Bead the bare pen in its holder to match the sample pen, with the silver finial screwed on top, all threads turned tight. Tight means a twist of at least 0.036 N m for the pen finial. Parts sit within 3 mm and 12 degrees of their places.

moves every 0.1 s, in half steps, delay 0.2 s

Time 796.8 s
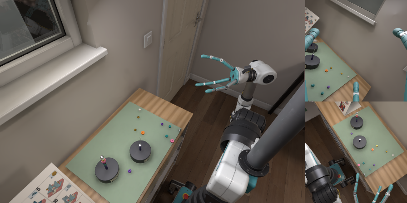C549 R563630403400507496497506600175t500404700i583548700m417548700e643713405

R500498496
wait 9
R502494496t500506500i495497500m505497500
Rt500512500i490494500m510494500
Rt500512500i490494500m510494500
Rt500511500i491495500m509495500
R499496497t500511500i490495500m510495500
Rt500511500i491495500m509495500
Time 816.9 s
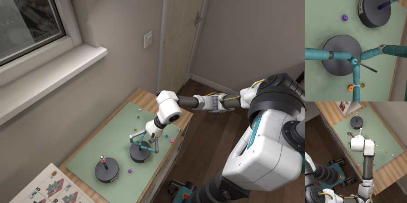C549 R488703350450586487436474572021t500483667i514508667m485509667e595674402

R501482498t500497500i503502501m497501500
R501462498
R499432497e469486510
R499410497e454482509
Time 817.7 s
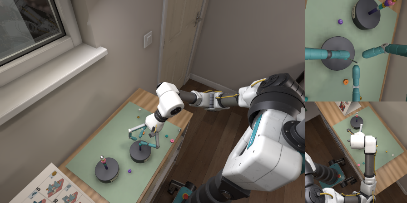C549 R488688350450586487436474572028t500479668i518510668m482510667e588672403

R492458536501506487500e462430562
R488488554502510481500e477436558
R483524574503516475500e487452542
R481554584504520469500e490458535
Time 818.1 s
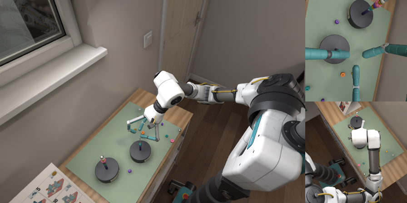C549 R487678354453587488437476573028t500479668i518510668m482510667e580664408

R478580589504524464500e490462531
R478596589503526460500e485472517
R478606585503526460500e479486501
R480610581505526460500e472496489
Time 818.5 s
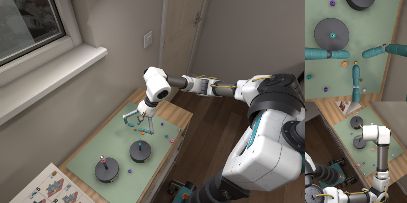C549 R485687367468594494442485580028t500479668i518510668m482510667e577657415

R481608573504524462500e467500485
R484600568505522465500e463490489
R486588553504518473500e469482496
R490576540505512480500
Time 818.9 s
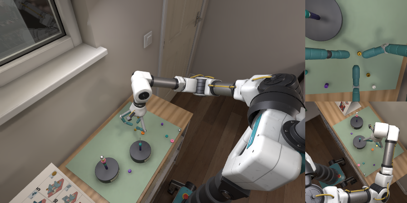C549 R483705381489599498451496587028t500479668i518510668m482510667e573655414

R495560524502508490500
R499544511
R501526503
hold
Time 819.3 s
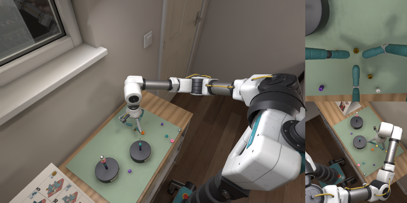C549 R482717388500600500457500590028t500479668i518510668m482510667e568653413

hold
hold
hold
R499512497
R502526496
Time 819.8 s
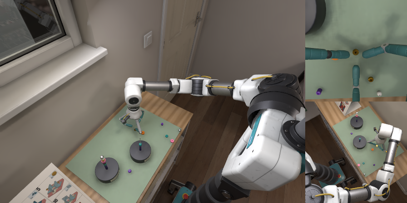C549 R483720388500600500457500590028t500479668i518510668m482510667e568654413

R502538496
R502542496
R501536498
R501528498
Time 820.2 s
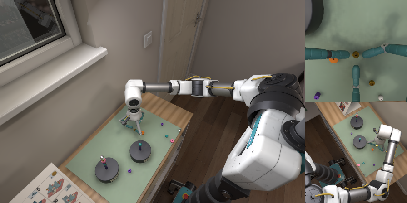C549 R483724388500600500457500590028t500479668i518510668m482510667e569655412

R501516498
hold
hold
Rt500502500i497499500m502499500
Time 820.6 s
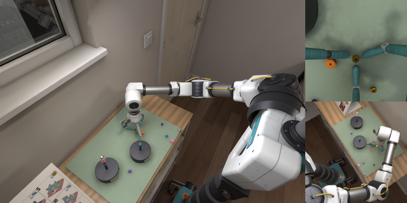C549 R483728388500600500457500590028t500479667i518510668m482510667e569656411

Rt500504501i495497500m504498500
Rm504498500
R501500498501500498500t500504500i496497500m504498500
Rt500505500i496497500m504498500
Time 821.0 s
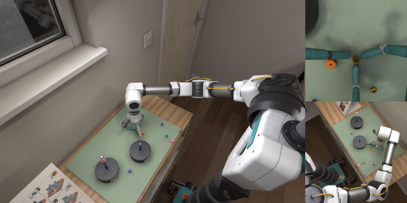C549 R483728388500600500457500590022t500482667i514508668m485509667e569656411

Rt500505500i495498500m504498500
R500500500500500500500t500505500i495498500m504498500
Rt500501500i500500499m499500500
Rt500502499i497498498m503498498
